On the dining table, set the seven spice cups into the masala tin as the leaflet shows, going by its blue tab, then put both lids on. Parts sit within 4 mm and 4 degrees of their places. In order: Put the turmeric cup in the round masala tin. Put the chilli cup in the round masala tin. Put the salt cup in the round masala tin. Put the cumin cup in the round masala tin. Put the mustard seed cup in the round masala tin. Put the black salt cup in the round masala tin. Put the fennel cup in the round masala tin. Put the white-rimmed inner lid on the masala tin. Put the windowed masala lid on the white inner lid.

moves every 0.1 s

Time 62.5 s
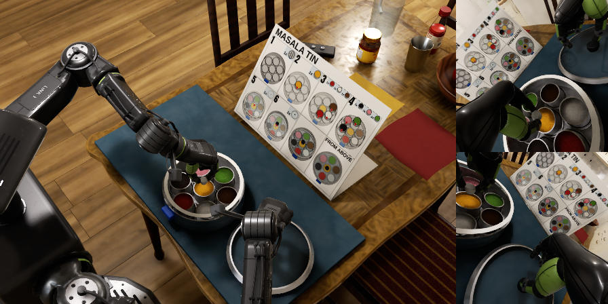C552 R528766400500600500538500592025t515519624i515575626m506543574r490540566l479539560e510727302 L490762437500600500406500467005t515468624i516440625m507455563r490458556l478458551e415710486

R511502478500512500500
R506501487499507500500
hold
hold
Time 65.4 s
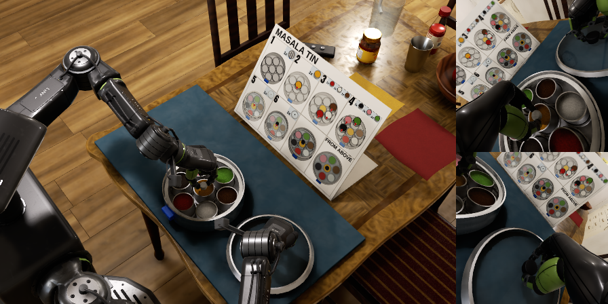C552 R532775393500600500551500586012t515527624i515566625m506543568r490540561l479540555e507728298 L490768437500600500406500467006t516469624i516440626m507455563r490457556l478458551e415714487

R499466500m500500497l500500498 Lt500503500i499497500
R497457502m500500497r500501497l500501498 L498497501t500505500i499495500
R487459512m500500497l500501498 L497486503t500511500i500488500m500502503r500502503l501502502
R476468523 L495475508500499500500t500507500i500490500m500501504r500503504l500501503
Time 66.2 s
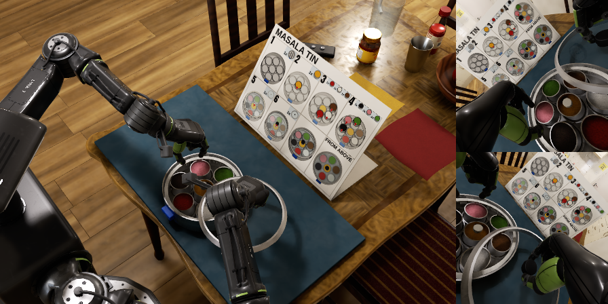C552 R513758413500600500551500586013t515527624i516566625m506544563r490542557l478542551e515724316 L481758454500600500411500455021t515479624i515428626m506457572r490460563l479461557e403709494

R461501537 L474497547500489500500r500500502
R462502537 L474497546500489500500r500500502
R463501537 L475497544500490500500r500500502l500500501
R465501534 L476497542500491501500
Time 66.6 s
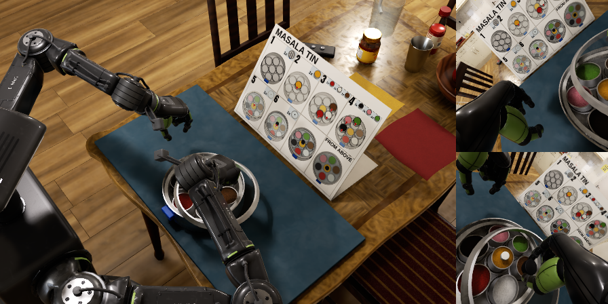C552 R497759429500600500551500586013t515527624i516566625m506545562r490542556l478542551e518725338 L470757474501600499419500442021t515479624i515428626m506457574r490460565l479461559e385711500

R471501527e498497540 L481498534501493501500e472499505
R479500519 L487498523501495500500
R489499509 L493498511
hold
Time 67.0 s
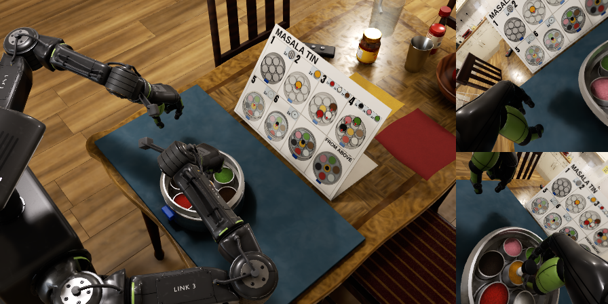C552 R489760436500600500552500586013t515527624i516566625m506545562r490542556l478542551e517724351 L465757483500600500422500437021t515479624i515428626m506457574r490460566l479461559e376711501

L500499499
hold
R500498499
hold
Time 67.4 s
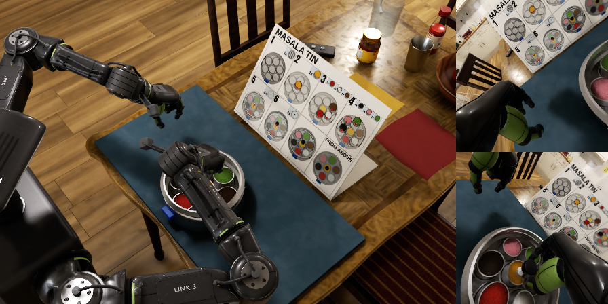C552 R490760436500600500551500586013t515527624i516566625m506545562r490542556l478542551e517724351 L465757483500600500422500437021t515479624i515428626m506457574r490460566l479461559e376711501

R500498499
L500499498
hold
R500498499
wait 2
R500500498
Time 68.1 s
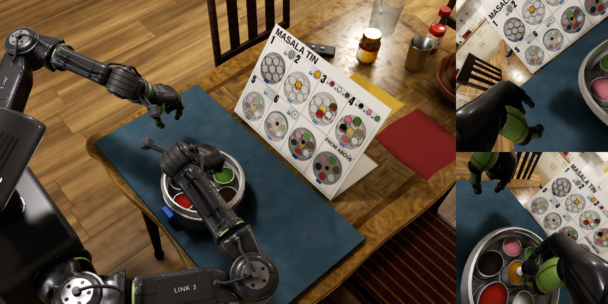C552 R490760436500600500551500586013t515527624i516566625m506545562r490542556l478542551e517724351 L465757482500600500422500437021t515479624i515428626m506457574r490460566l479461559e377711501

R500502498t503521493i502479493r500501499
R500505498
R500506499
R500506500
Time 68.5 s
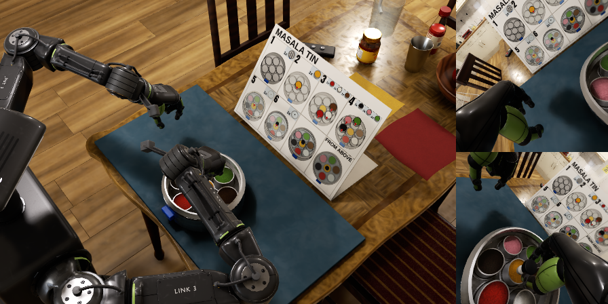C552 R490762436500600500551500586013t517528624i515566625m506545562r490543556l478542551e517726350 L465757482500600500422500437021t515479624i515428626m506457574r490460566l479461559e377711501

R499506499
R499504499
hold
hold
R500501499t500516495i502484495
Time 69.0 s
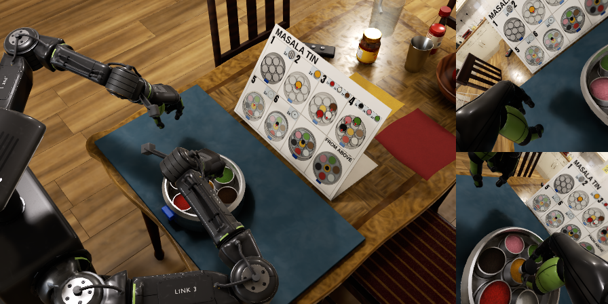C552 R490764436500600500551500586013t517527624i515566625m506545562r490543556l478542551e517727350 L465757482500600500422500437021t515479624i515428626m506457574r490460566l479461559e377711501

Rt500505499i501494499
R499500499t500499500i500501500
R500497499t500497500i500503500
R501488497t500495500i500505500
R503477494500501500500t499491500i500509500m500499505r500498504l501498502
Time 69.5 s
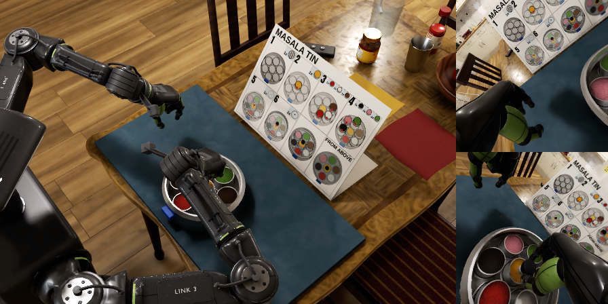C552 R490762435500600500551500586018t517524624i515569625m506545562r490543556l478542551e517726349 L465757483500600500422500437021t515479624i515428626m506457574r490460566l479461559e377711501

R510473485500504500500t499493500i500507500m500498507r500499504l500499503
R518473475500507500500t499496500i500504500m500499508r500498507l501498506
R524478467500510500500m500500506
R527482464500511500500m500500505r500500504l500500503e501489463 Le500500500
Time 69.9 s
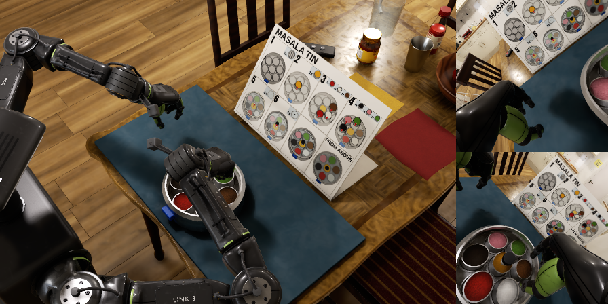C552 R497752426500600500560500580027t516518624i515576626m506544571r490540563l479539557e518721340 L465757482500600500422500437021t515479624i515428626m506457574r490460566l479461559e377711501

R527485463500511500500r500500502l500500502
R527485463500511500500r500500502l500500502
R526486465499511500500
R524487468499509500500r500500501
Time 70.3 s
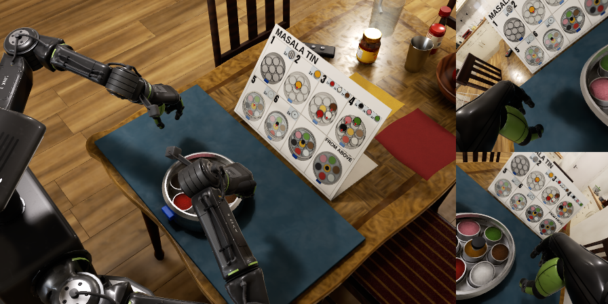C552 R509746410500600500572500569027t515518624i515576626m506543574r490541565l478539559e517718324 L465757482500600500422500437021t515479624i515428626m506457574r490460566l479461559e376711501

R519489475500507500500r500500501
R513492482500505500500
R506496490
R502498497
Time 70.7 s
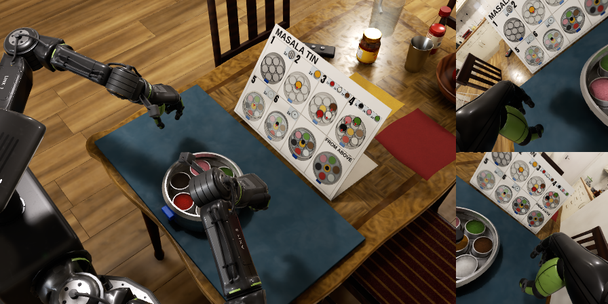C552 R515743402500600500577500564027t515518624i515576626m506543574r490541566l478539559e515718316 L465757482500600500422500437021t515479624i515428626m506457574r490460566l479461559e377711501

hold
hold
hold
hold
R498499500
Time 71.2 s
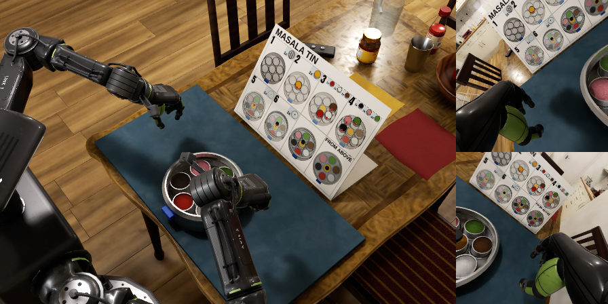C552 R516743402500600500577500564027t515518624i515576626m506543574r490541566l478539559e515718316 L465757482500600500422500437021t515479624i515428626m506457574r490460566l479461559e377711501

hold
hold
hold
hold
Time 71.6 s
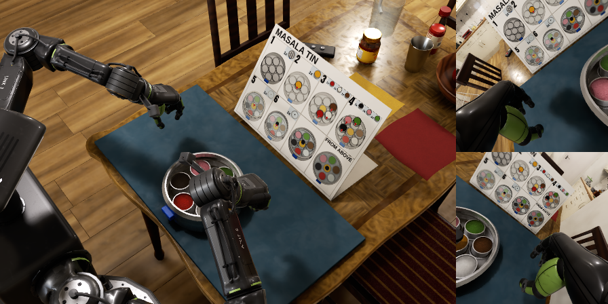C552 R516743402500600500577500564027t515518624i515576626m506543574r490541566l478539559e515718316 L465757482500600500422500437021t515479624i515428626m506457574r490460566l479461559e377711501

hold
hold
hold
hold
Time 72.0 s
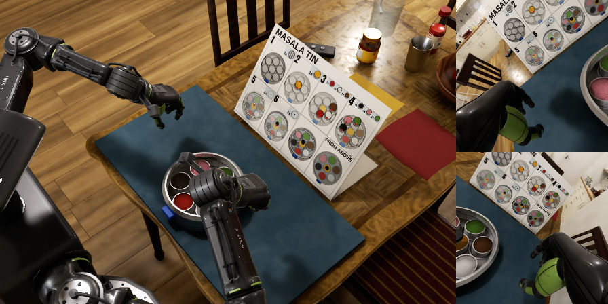C552 R516743402500600500577500564027t515518624i515576626m506543574r490541566l478539559e515718316 L465757482500600500422500437021t515479624i515428626m506457574r490460566l479461559e377711501

done
